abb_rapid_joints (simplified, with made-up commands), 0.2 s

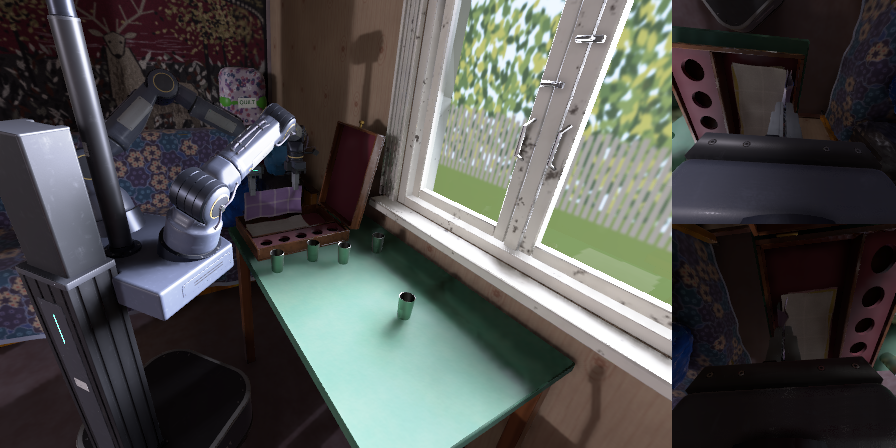R joints -1 65 11 47 -31 73 -124, 655 -162 163, 0 0 -100, -64 -77 0, 2. L joints -24 58 8 76 -28 59 7, 511 -44 163, 0 0 -100, 63 77 0, 2. Torso joints 548. Base. Camera -550 -783 669, 84 30 -45, 36 -93 6
T_ROB_R: MoveAbsJ [-1.3,64.6,10.5,47.2,-31.1,73.4,-124.1], v10, fine, tool0;
T_ROB_R: g_MoveTo 2.1;
T_ROB_L: MoveAbsJ [-24.4,58.4,7.7,75.9,-28.4,59.5,7.2], v10, fine, tool0;
T_ROB_L: g_MoveTo 1.8;
Set_torso [547.9];
Set_base [0.0,0.0,0.0];

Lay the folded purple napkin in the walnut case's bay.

T_ROB_R: MoveAbsJ [-1.0,65.6,10.4,47.0,-31.2,72.5,-124.2], v50, fine, tool0;
T_ROB_R: g_MoveTo 5.2;
T_ROB_L: MoveAbsJ [-24.2,59.5,7.4,75.8,-28.6,58.3,7.3], v60, fine, tool0;
T_ROB_L: g_MoveTo 0.0;
Set_base [0.0,0.1,0.0];
